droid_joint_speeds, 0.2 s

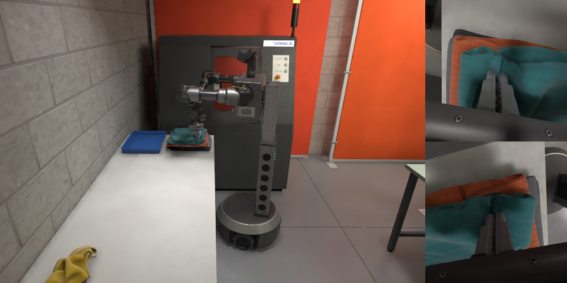R joints 94 8 -119 98 -62 6 75, 465 -88 97, -9 -2 -100, -96 -24 9, 2. L joints 94 14 -119 111 -60 -2 109, 421 112 96, -8 -2 -100, 97 24 -8, 4. Torso joints 795. Base. Camera -196 2080 934, 23 -89 -39, -97 -25 1

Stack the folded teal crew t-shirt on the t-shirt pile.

[0.00, 0.00, 0.00, 0.01, 0.00, 0.00, 0.00, 1.00, 0.00, 0.00, 0.00, 0.00, 0.00, 0.00, 0.00, 1.00, 0.000, 0.000, 0.000, 0.00]
